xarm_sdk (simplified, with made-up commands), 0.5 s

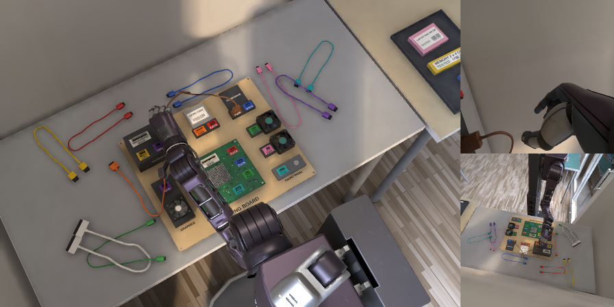R 107 -623 190, -36 -72 -59, 38 -69 61, 20, tips 13 16 105, 13 62 105, 5 36 63, -8 34 56, -18 32 50. Base. Camera 294 87 1583, -20 -35 -92, -90 43 3
arm.set_servo_cartesian([106.7, -622.7, 190.1, 134.1, 31.2, 0.4])
arm.set_gripper_position(216)
arm.move_thumb(12.8, 16.3, 104.6)
arm.move_index(12.6, 62.4, 105.2)
arm.move_middle(5.1, 36.5, 62.6)
arm.move_ring(-8.1, 33.9, 55.7)
arm.move_little(-17.6, 32.5, 49.6)
base.move(0.0, 0.0, 0.0)

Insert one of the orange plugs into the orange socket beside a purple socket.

arm.set_servo_cartesian([120.3, -601.5, 188.9, 144.2, 53.0, 29.4])
arm.set_gripper_position(215)
arm.move_thumb(12.7, 16.0, 104.1)
arm.move_index(12.0, 61.7, 105.3)
arm.move_middle(5.1, 36.5, 62.7)
arm.move_ring(-8.1, 34.0, 55.8)
arm.move_little(-17.3, 32.5, 49.6)
base.move(-0.1, 0.1, 0.0)
